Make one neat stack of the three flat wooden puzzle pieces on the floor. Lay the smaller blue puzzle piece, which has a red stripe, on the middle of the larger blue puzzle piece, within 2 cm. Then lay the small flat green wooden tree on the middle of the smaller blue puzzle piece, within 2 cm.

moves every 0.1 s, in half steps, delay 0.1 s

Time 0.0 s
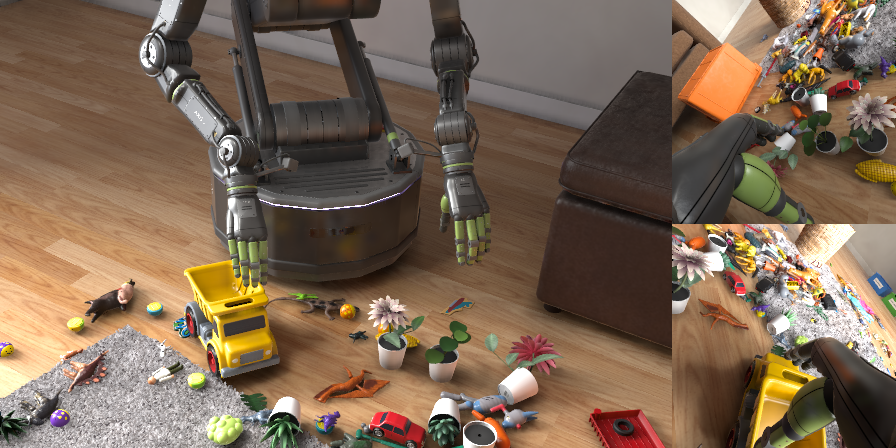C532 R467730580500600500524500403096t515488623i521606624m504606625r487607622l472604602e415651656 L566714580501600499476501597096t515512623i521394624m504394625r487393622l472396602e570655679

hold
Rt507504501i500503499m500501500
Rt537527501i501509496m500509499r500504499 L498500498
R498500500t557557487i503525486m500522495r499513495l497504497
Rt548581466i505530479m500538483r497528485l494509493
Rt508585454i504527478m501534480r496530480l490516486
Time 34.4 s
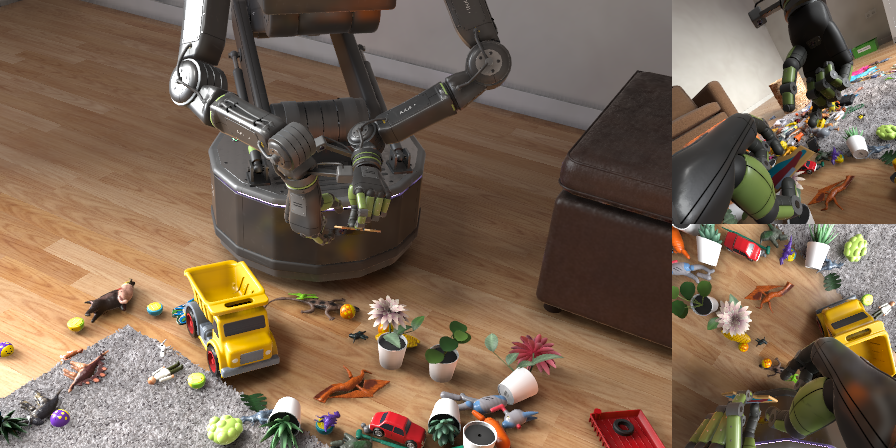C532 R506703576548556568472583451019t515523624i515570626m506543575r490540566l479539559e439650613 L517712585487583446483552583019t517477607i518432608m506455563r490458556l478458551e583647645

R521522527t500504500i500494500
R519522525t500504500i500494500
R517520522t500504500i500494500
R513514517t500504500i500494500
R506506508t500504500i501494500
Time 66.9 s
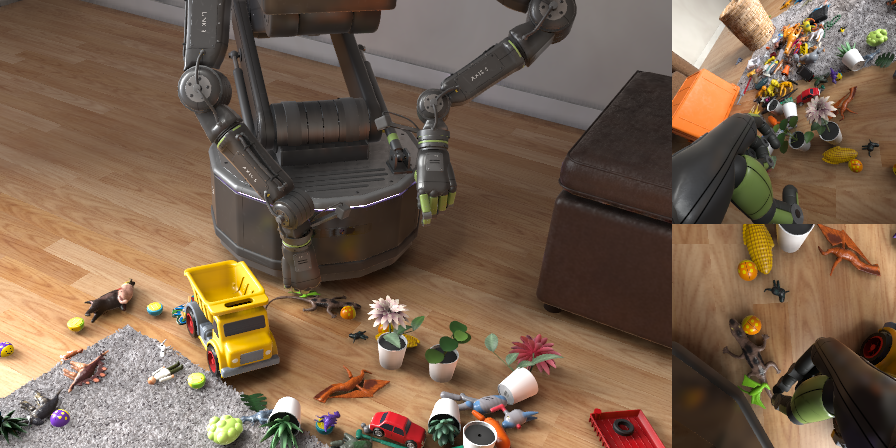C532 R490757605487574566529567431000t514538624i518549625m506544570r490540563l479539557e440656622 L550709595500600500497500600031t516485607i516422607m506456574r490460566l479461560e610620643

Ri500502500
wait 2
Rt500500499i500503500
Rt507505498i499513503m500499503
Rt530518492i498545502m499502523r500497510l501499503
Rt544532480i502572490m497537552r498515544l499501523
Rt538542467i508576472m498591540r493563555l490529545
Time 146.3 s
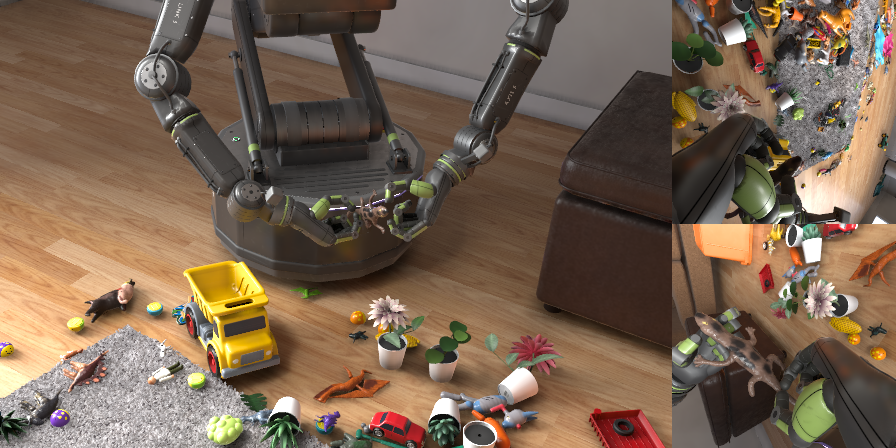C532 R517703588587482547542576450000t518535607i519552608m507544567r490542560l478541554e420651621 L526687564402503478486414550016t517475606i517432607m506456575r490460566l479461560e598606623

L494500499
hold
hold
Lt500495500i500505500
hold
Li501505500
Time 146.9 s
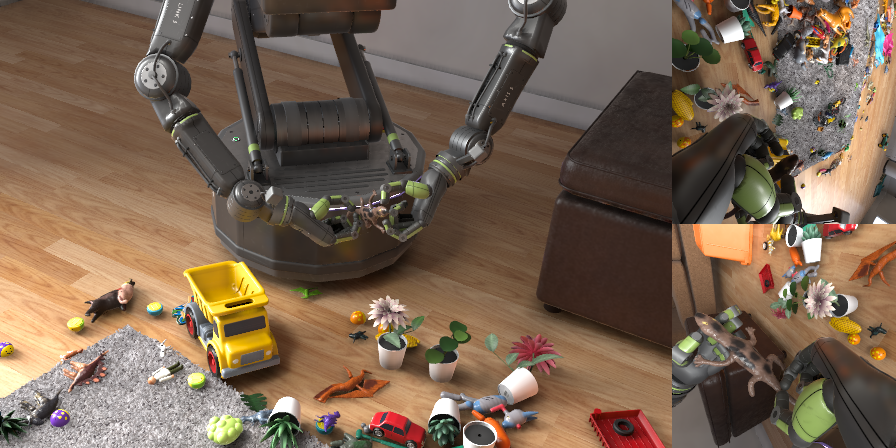C532 R517703588587482547542576450000t518535607i519552608m507544567r490542560l478541554e420651621 L525687563402503478486414550011t517471606i518435608m506456575r490460566l479461559e597607623

Lt500498500i501505500
Li501505500
Lt500498500i500505500
Lt500497500i500505500
Lt500501500i500501500
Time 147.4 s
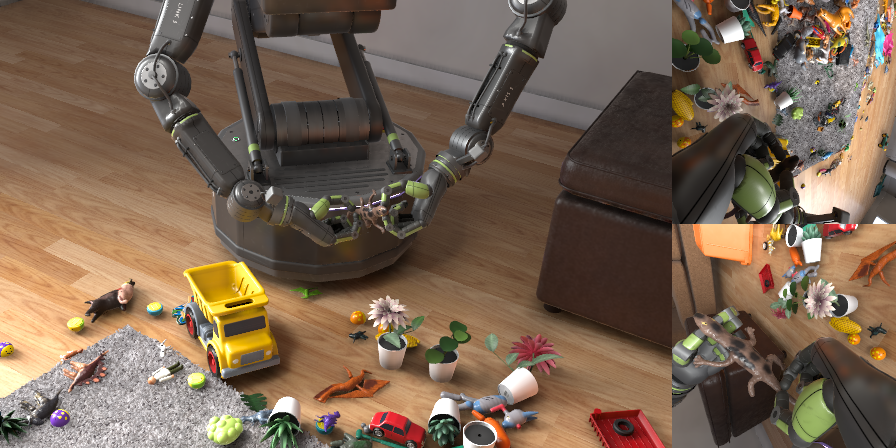C532 R517703588587482547542576450000t518535607i519552608m507544567r490542560l478541554e420651621 L525687563402503478486414550006t517469607i518441608m506456575r490460566l479461559e597607623

Lt501497498i501503498m500500499r500500499l500500499
Lt501494497i501505497m500500497r500500497l500500497
Lt501493497i501506496
Li501507496m500500497r500500497l501500497
Rt499502499m500500501l501499501 Lt500496499i501505499m500500497r500500497l501499498
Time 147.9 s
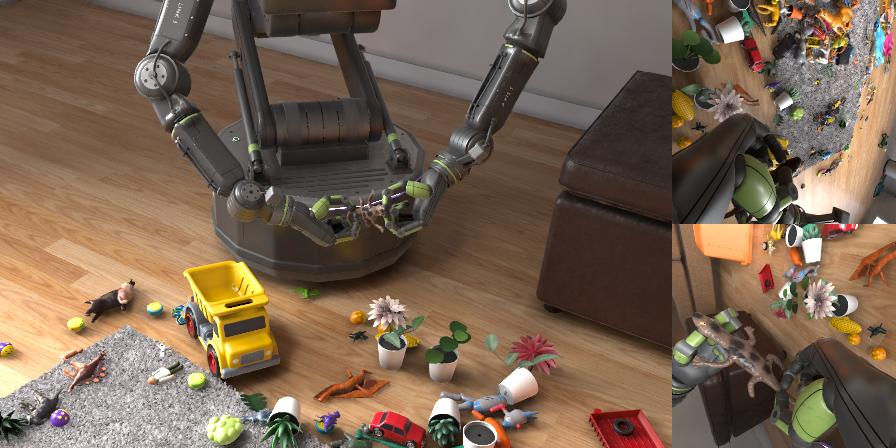C532 R517703588587482547542576450000t518535607i519552608m507544567r490542560l478541554e420651621 L525687563402503478486414550000t518463604i519447605m506457571r490460563l479461556e597607623

Ri500497498 Lt499499502i500501503m500500503r500500503l500500503
Li500501503
Ri501497498 Lt499498502
Lt500496501
L516500504t500495500
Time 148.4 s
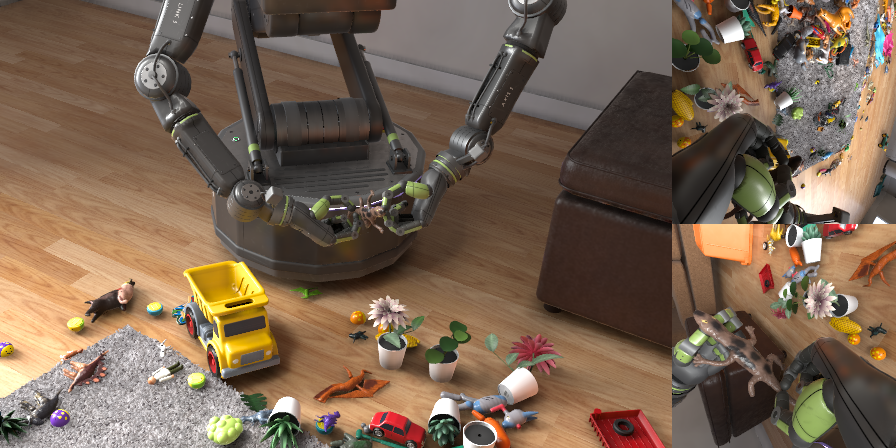C532 R517703588587482547542576450000t518535607i519552608m507544568r490542561l479540555e420651621 L525687563402503478486414550000t517461607i520448608m506457574r490460566l479461559e597607623

L535498508t500499499i500502499
L545498510t500498498i500504498m500500498r500500498l500500499
L543498510m500500497r500500497l500500498
L529498507m500500497r500500497l501500497
Lm500500497r500499498l501499498
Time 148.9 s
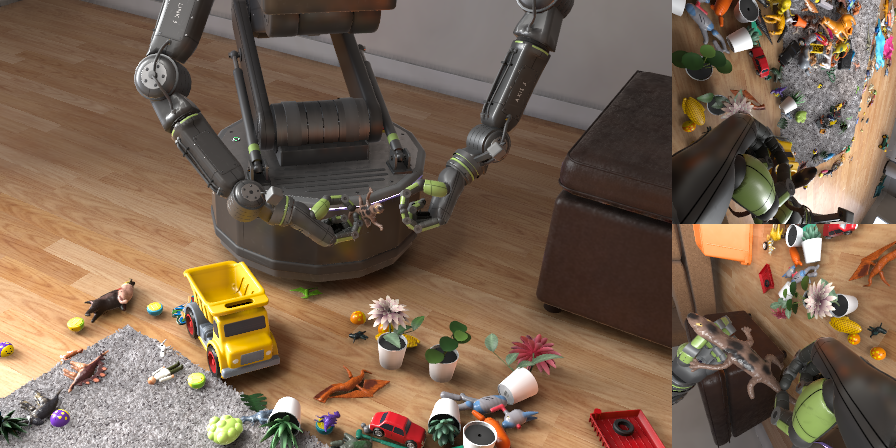C532 R517703588587482547542576450000t518535607i520552608m507544568r490542561l479540555e420651621 L535687566402503478486414550000t517460606i519449608m506456571r490460563l479461557e601604625

L502500498m500500497r500499498l500499498
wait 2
Lt501500501i500499503m500500501
Lt501510510i497485514m499502513
Lt499529518i500465519m498485542r500500502l501500501
Lt497544515i501455512m499453552r500501503l500500502
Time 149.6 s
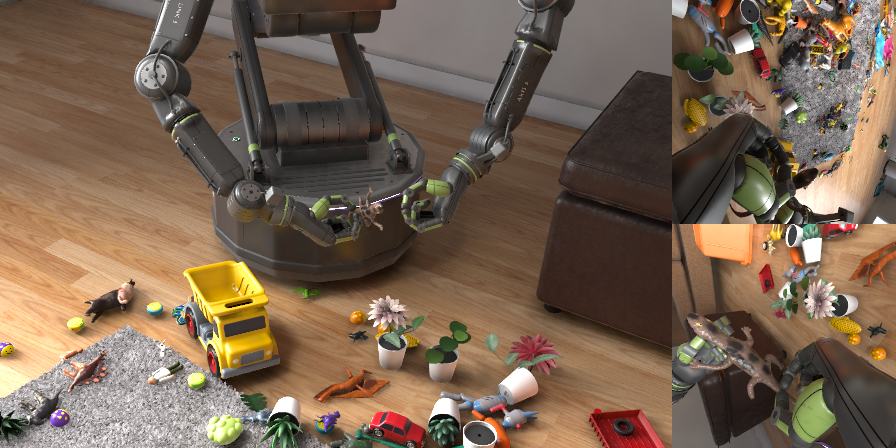C532 R517703588587482547542576450000t518535607i520552608m507544568r490542561l479540555e420651621 L535687566402503478486414550003t518466613i517439619m506459578r490459561l478460555e601604625

Lt499536506i504468502m499439538r500501503l500501503
Lt499521499i506481497m502454513l500501503
Lt499510498r500500502l500500502
Lm501493499l500500501
Lt500498500i501501500m500501499
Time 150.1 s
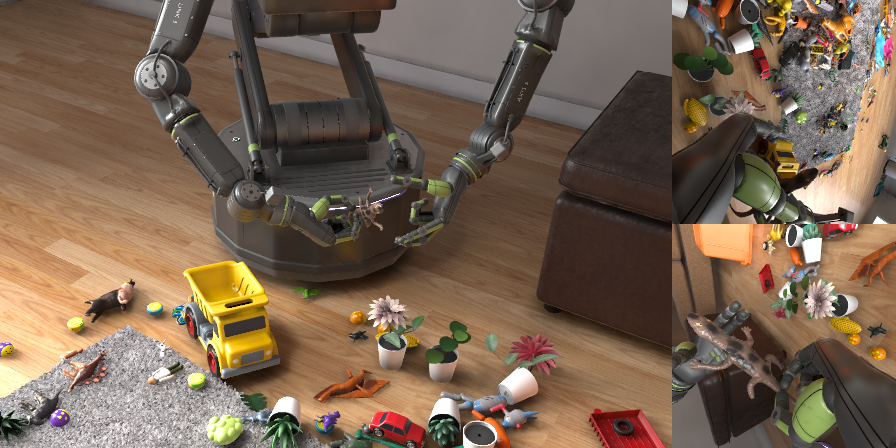C532 R517703588587482547542576450000t518535607i520552608m507544568r490542561l479540555e420651621 L535687566402503478486414550096t515511623i524395625m506396626r490460565l478461559e601604625

Lt500488501i500515501m500511500
L500500500498500502500t500485501i500515501m500512500
L500498500495498503500t500487500i500512500m500512500e510514512
L500498502495498503500t500489500i500511500m500512500e513518517
L498500502497500503500t500487500i500512500m500512500e509516514
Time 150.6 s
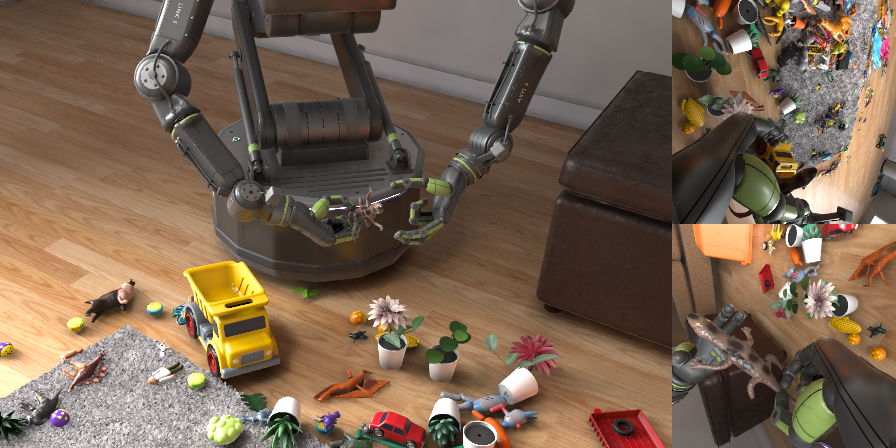C532 R517703588587482547542576450000t518535607i520552608m507544568r490542561l479540555e420651621 L535687566403502477487415552069t515495624i524412625m506409625r490460566l478461559e603606628

L498498500497500503500t500487500i500511500m500512500e506512510
L498498500495498503500t500489500i500512500m500512500e505510507
L498496500495498503500t500491500i500505500m500512500
L498498502495500503500t500498500i500506500m500505500
L498500502495500503500t500497500m500504500
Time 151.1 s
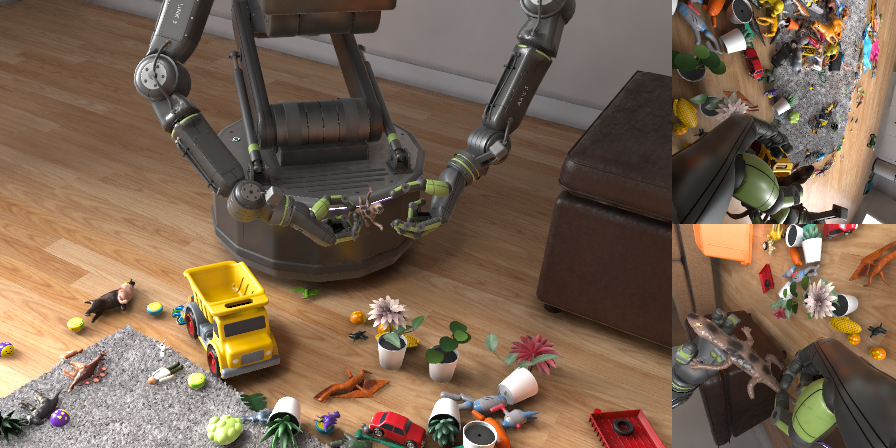C532 R517703588587482547542576450000t518535607i520552608m507544568r490542561l479540555e420651621 L534686566403498477489417555034t515478625i524428626m506429625r490460566l478461559e604609630

L500500500497498503500
Lt500499500
L498500500t500498500
L492500498t500499500
L490500498
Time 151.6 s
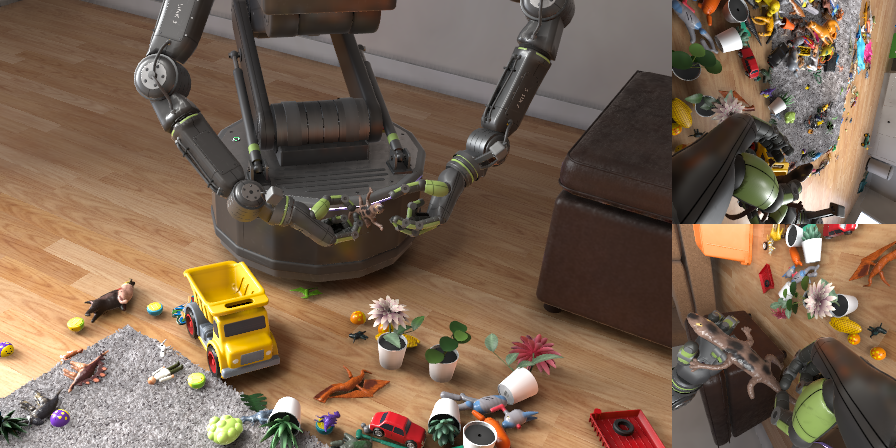C532 R517703588587482547542576450000t518535607i520552608m507544568r490542561l479540555e420651621 L534686566403496476490418556030t515476625i524431626m506431625r490460566l478461559e604610630

L490498498
Rt500503498 L488498497
L489500495
L489500495
L488500497
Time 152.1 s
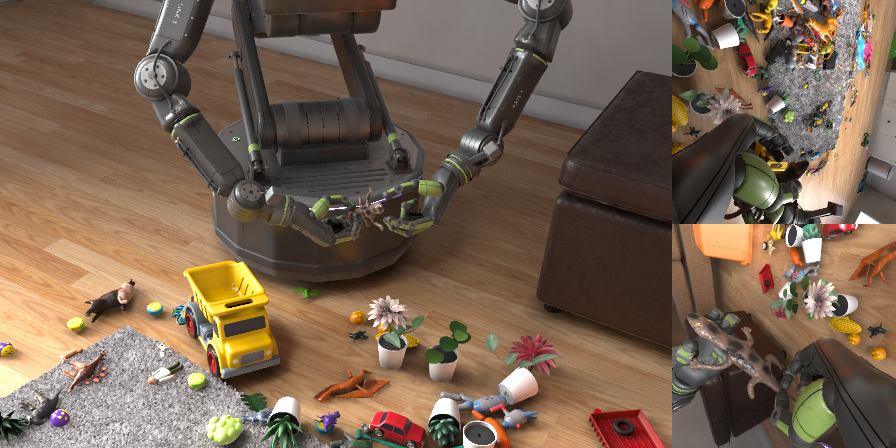C532 R517703588587482547542576450000t518535607i520552608m507544568r490542561l479540555e420651621 L530685565403496476490418556029t515476625i524431626m506431625r490460566l478461559e603611629

L486500497
L489498495
L491498496
L492500498
L496500499
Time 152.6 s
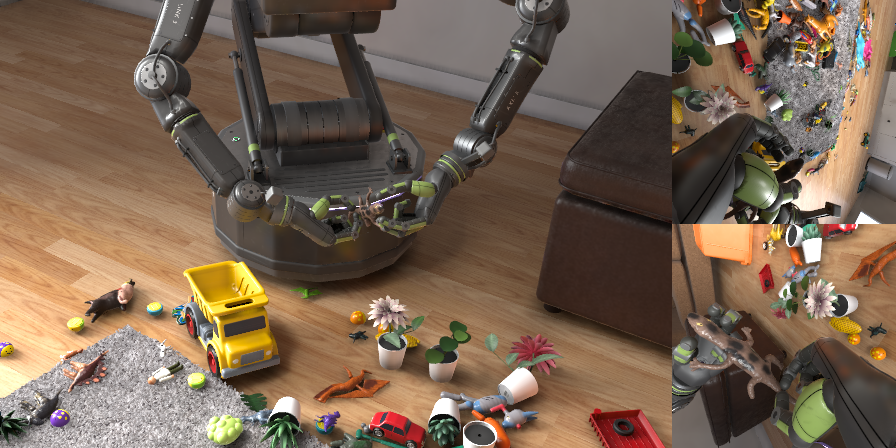C532 R517703588587482547542576450000t518535607i520552608m507544568r490542561l479540555e420651621 L527685564403496476490418556029t515476625i524431626m506431625r490460566l478461559e602612629

Ri500498499
hold
hold
L502502502t500494500i500506500m500505500
L503504505
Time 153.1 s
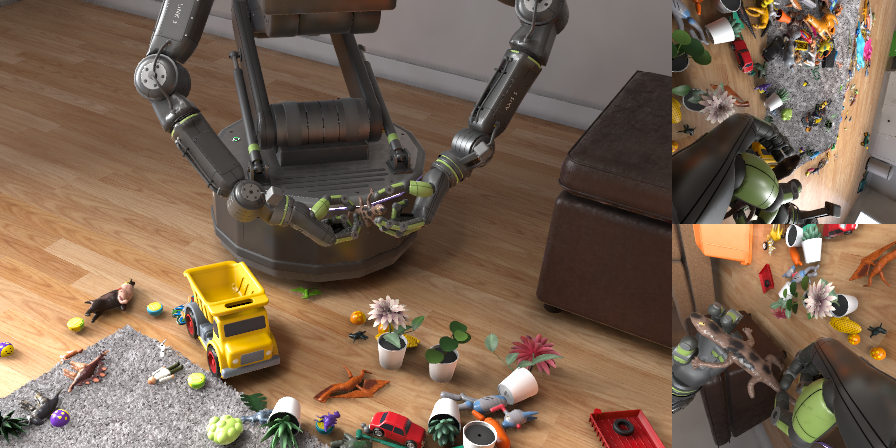C532 R517703588587482547542576450000t518535607i519552608m507544568r490542561l479540555e420651621 L527685564403496476490418556029t515475625i524432626m506432625r490460566l478461559e602612629

Lt500495500i500506500m500505500
Lt500495500i500506500m500505500
Lt500495500i500506500m500505500
Lt499500500i500507500m500501500
Lt500496499i499502499m500502499
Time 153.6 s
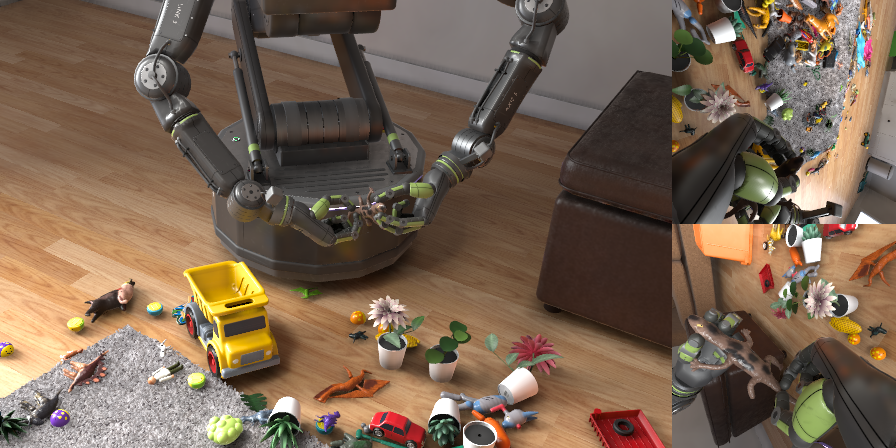C532 R517703588587482547542576450000t517535606i519552608m507544568r490542561l479540555e420651621 L527686565403496476490418556015t515469625i524441626m506438626r490460566l478461559e602612629

Lt501490497i499503498m500504498r500500498l501500498
Lt501487496i499503498m500505498r500500497
Li499504498l501500497
Li499505498m500506498r500500497
Li499505499r500500497l501500498
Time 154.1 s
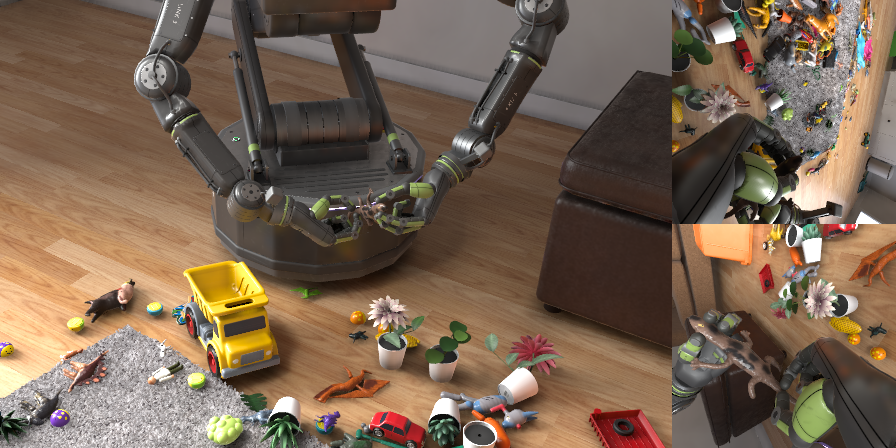C532 R517703588587482547542576450000t517535606i519553609m507544568r490542561l479540555e420651621 L527686565403496476490418556009t515465624i524442625m507440625r490460563l479461557e602612629

Lt501493498i499505499r500500497l500500498
hold
Lm499505498r500500497l500500498
hold
Rt501503499i501496497 Lt501490497i499505498m499506497r499499498l500499498
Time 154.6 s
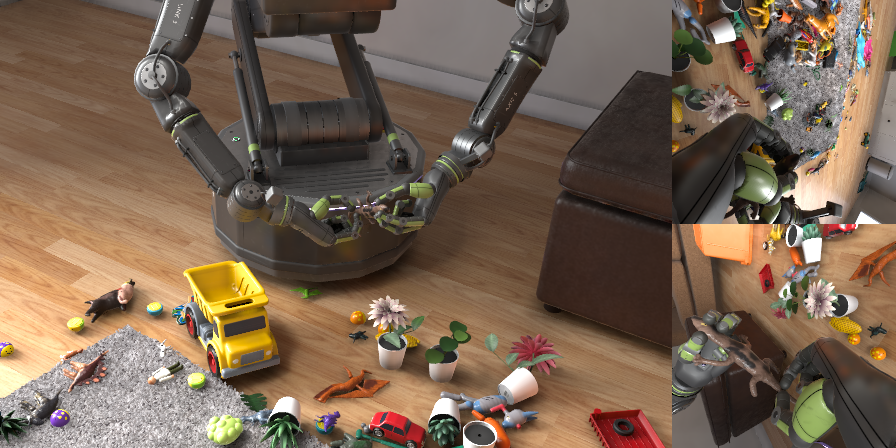C532 R517703588587482547542576450000t517535606i519553609m507544568r490542561l479540555e420651621 L527686565403496476490418556009t515465624i523443625m506440625r491460558l479461553e602612629

Lt502486495i499507497m499508496
Lt502485495l500499499
Ri501495497m500500499r500500499l500501499 Lr500499499l500499499
hold
Lr500499499l500499499
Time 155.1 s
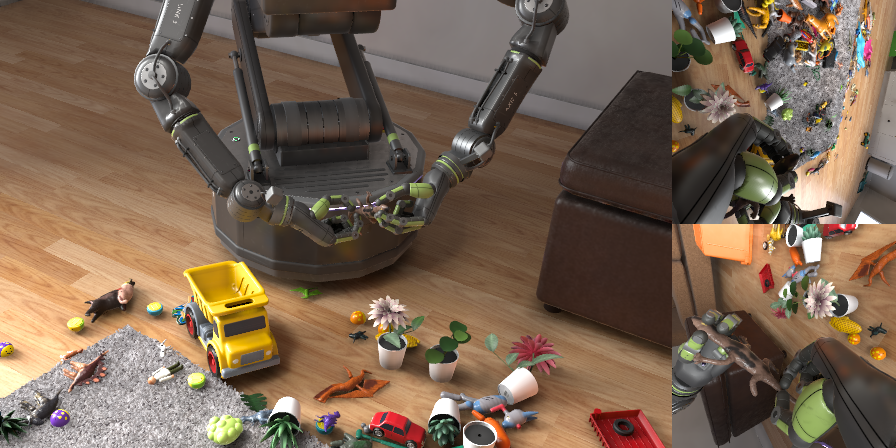C532 R517703588587482547542576450000t518535606i519553609m507544567r490542560l479541554e420651621 L527686565403496476490418556007t515464623i524444625m506441625r490459557l478459552e602612629

hold
hold
Lr500498499
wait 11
Lt501487496m500508497
Rt500502500i500494496m500500499r500500499
hold
Rt501501500i501497498
Rt501500500i501500500m500500501r500500501
R498500498t500498500i500503500
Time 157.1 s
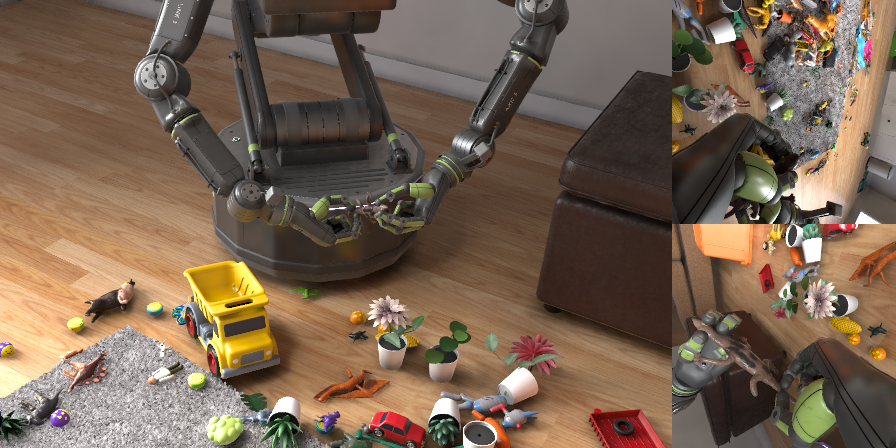C532 R517703588587482547542576450000t518535606i519553610m507544566r490542559l478541554e420651621 L527686565403496476490418556005t515463623i524445624m506442625r490457555l478458551e602612629

Rt500496500i500504500 Lt501487495i499507498
R500500500t499490500i499514499m500500502r500500502l500500501 Lt501493497
Rt499489501i499516499m500499504 Lt499505503i500499502m501499503r500503511l501503509
Rt499494501i498510499m499500505r500500502l500500502 Li500501502
Rt499499500i498504499m499500504r500500502 Lt500502503i500503501m500501502
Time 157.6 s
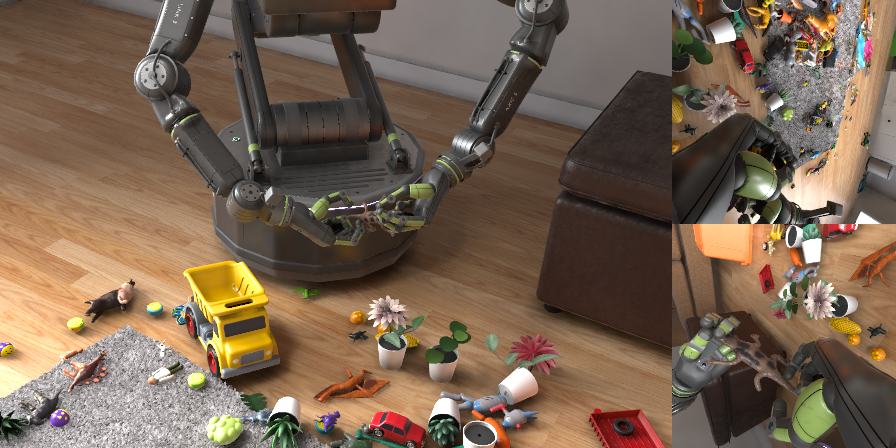C532 R517703587587482547542576450018t517524607i518570609m507543571r490542562l478541555e420651621 L527686565403496476490418556000t515459623i524446626m506446625r490460564l479461558e602612629

Ri499500499m500500503l500500502 Lt500498501m500503501
Rr500500502 Lt501498499i500503499m500502499
Rm500500501l500500502 Lt501491497i499505498m500505498r500500498l500499498
Ri500499500r500500502 Lt502485494i498508497m499508496r500500497l501500497
Rt501503500i501496500r500499502l501498502 Lt501491497i499504498m499504498r500500497l501500497
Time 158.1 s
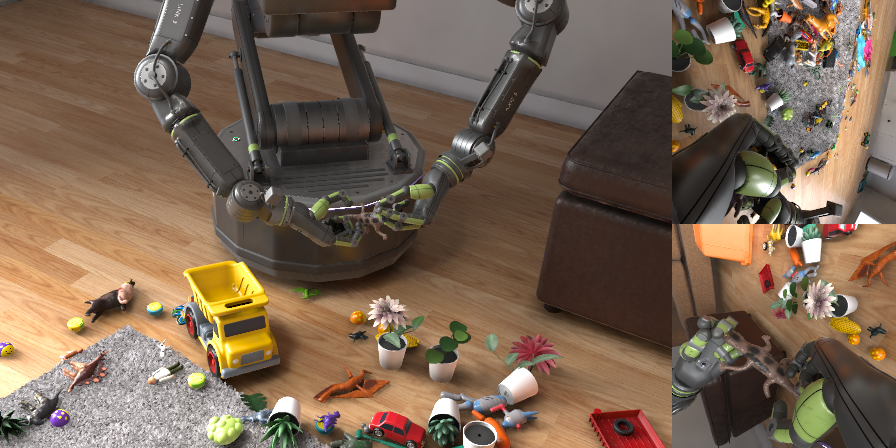C532 R517703588587482547542576450017t517524606i517570608m506543574r490542565l478541558e420651621 L527686565403496476490418556000t515457624i524450625m506450625r490460564l479461558e602612629

R500500498t501505500i501495500 Lt500497499i499502499m500501499r500500497l501500497
R502502498i501495500 Lr500500497
Ri500495500 Ll500499498
R502502498i500495500 Lr500499498
R503502497t500502500i501495500
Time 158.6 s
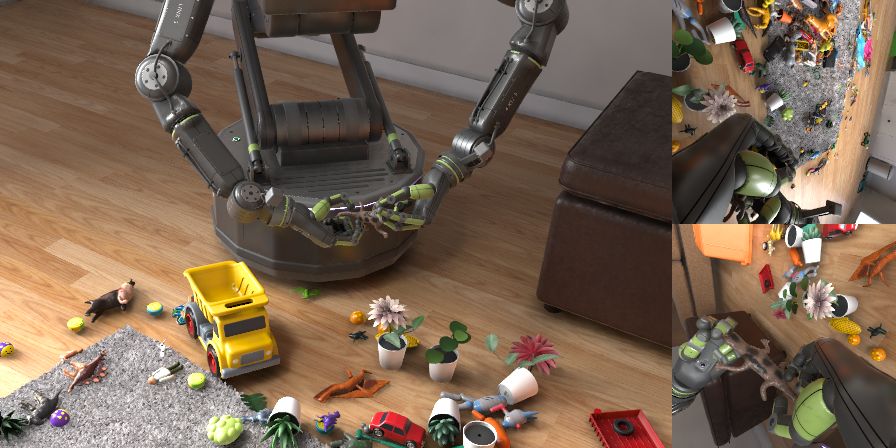C532 R517704587587482547542576450009t518529606i518563608m506543574r490541566l479539559e421651621 L527686565403496476490418556000t515458624i524450625m506449625r490460561l479460554e602612629

R503502497t500503500i501495500
Rt500503500i501495500 Lr499500500
Rt500503500i500495500
Rt500499500i500494500
Rt500501499i500498498
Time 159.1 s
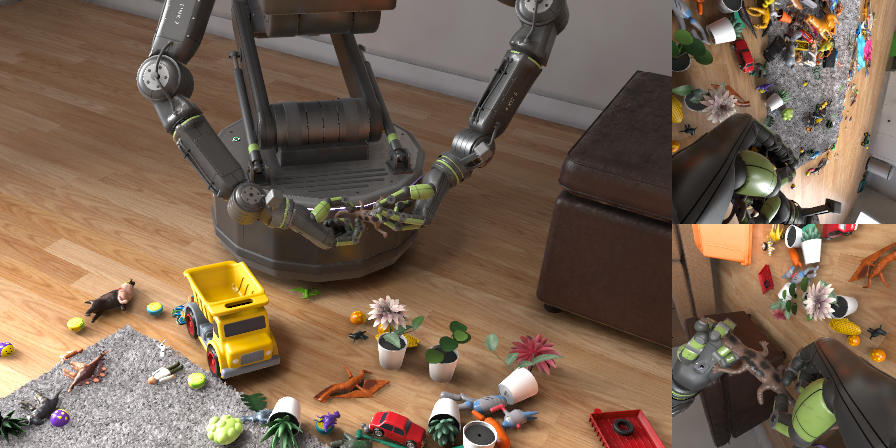C532 R518704587587482547542576450004t518532607i518557609m506543574r490541566l479539559e421651621 L527686565403496476490418556000t515458624i524450625m506449625r490459560l479460554e602612629

Rt500504497i501496496m500500498r500500498l500501498
Rt500506497i501496496m500500497r500500497l501500497
Rm500500497l501500497
Rt500505498i501494498m500500497r500500497l501500498
Rm500500497r500500497l500500498
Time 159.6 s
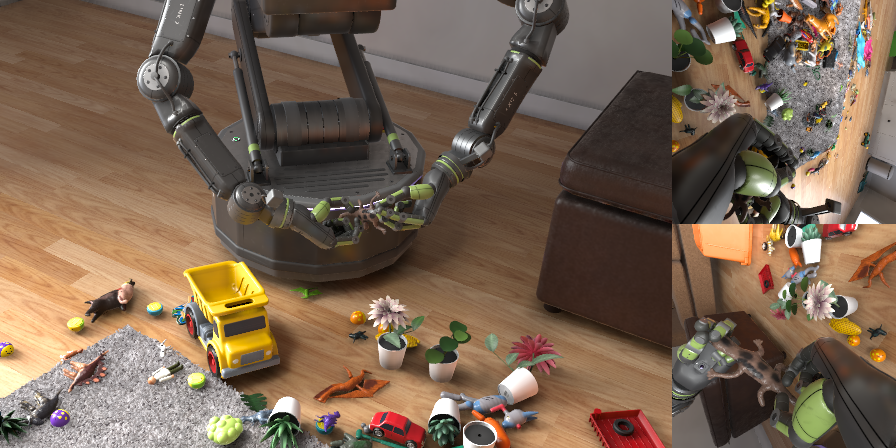C532 R518704587587482547542576450002t517533606i519557608m506544570r490540563l479539556e421651621 L527686565403496476490418556000t515458624i524450625m506449625r490459560l479460554e602612629

Rm500500497l500500498
Rm500500497r500500497l500500498 Lt501495499m500503499l500500501
Lt501489496i499506498m499505498
Rt501505497m500500497r500501497l500501498 Lt502485494i498508497m499507497r500499499l500500499
L500500500t501491496i499503498m500503498r500499500l501500500
Lt501504500i500493501m500493500r500500502l501500502
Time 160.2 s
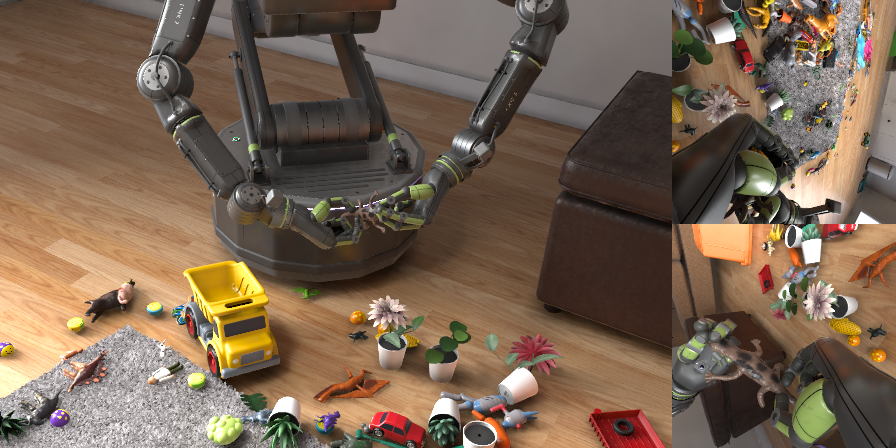C532 R518704587587482547542576450002t518533607i519556608m506544565r491541558l479540553e421651621 L527686565403496476490418556000t515456623i524450625m506450625r490459560l478460554e602612629

Rm500501498r499501498l500501499 Lt500515501i501486501m500485501r501502504l500501504
Lt500517502i501486501m500485501r500502504l500501504
Lt500513501i499489500r500501503
hold
Lr500499501
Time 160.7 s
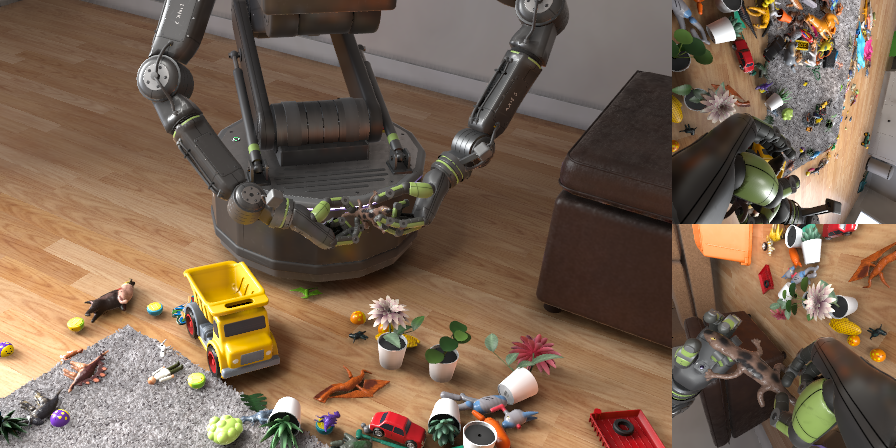C532 R518704587587482547542576450002t518533607i519556608m506545563r490542556l478541551e421651621 L527686565403496476490418556024t515473625i524434626m506433626r490461565l478461559e602613629

Lr500499501
hold
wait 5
L503502505502494498500
L506506510503486497500
L506508512502486498500
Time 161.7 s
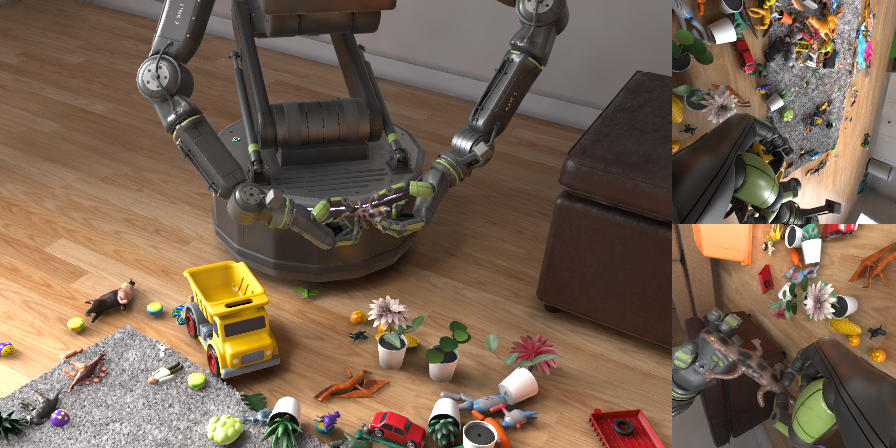C532 R518704587587482547542576450002t518533607i519556608m506545563r490542556l478541551e421651621 L527686565404497473487417555026t515474625i523433626m506433626r490460566l478461559e605615633

L504506509502488498500
L496504507504490499500
L490504508504492501500
L500504508502492498500e499582586
L510504510502490498500e489596604
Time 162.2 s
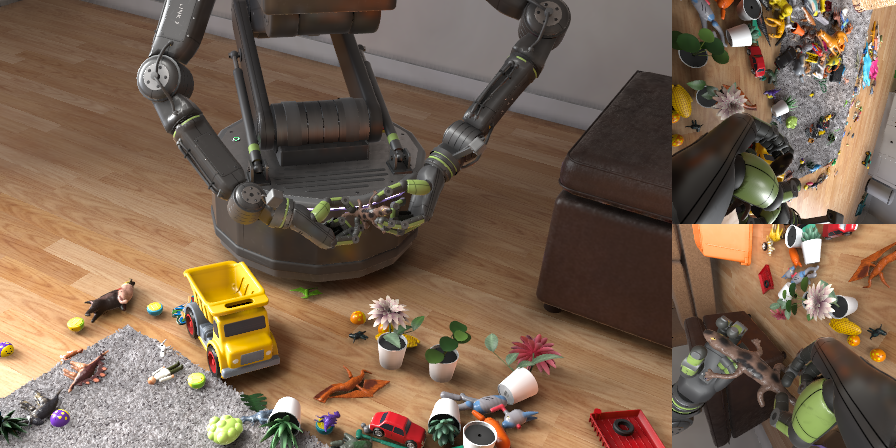C532 R518704587587482547542576450002t518533607i519556608m506545563r490542556l478541551e421651621 L526688567407499463481416551026t515474625i523433626m506433626r490460566l478461559e607630649

L514506511503486497500
L513506505503486497500
hold
hold
hold
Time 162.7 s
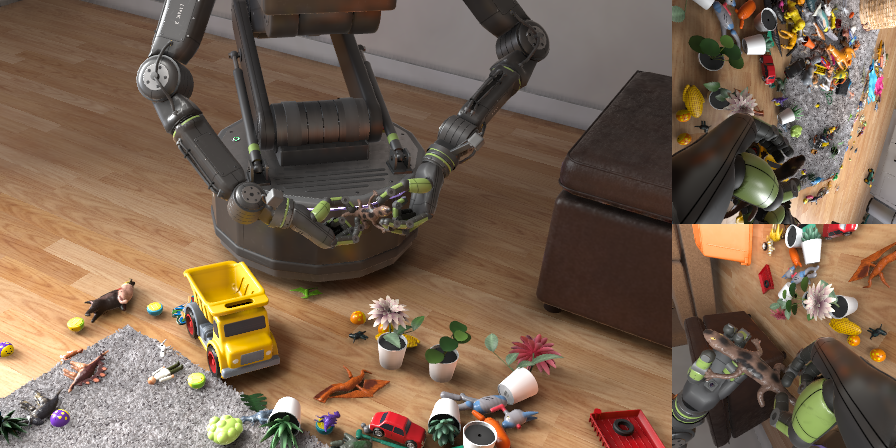C532 R518704587587482547542576450002t518533607i519556608m506545563r490542556l478541551e421651621 L530689569411503455474416547026t515474625i523433626m506433626r490460566l478461559e604642663

hold
L500500500t500494500i500507500m500506500
hold
Lt500495500i500507500m500506500
Lt499500500i500507500m500501500
Rt500505496i501496498r500501500l500501500 Li500507499
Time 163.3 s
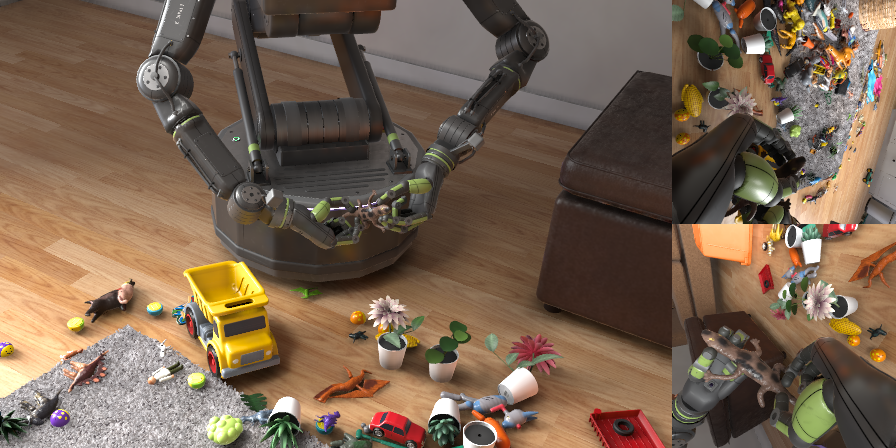C532 R518704587587482547542576450002t518533607i519556608m506545563r490542556l478541551e421651621 L530689569411502455474416547016t515470625i524440626m506438626r490460566l478461559e604642663

Lt500495499i500502499m500503499
Lt501488497i499502498m500505498r500500498l501500499
Lt501485496i499503498m500506498r500500497l501500497
Lt501487496i499505498r500500497
Lt501488497r500500497l501500497
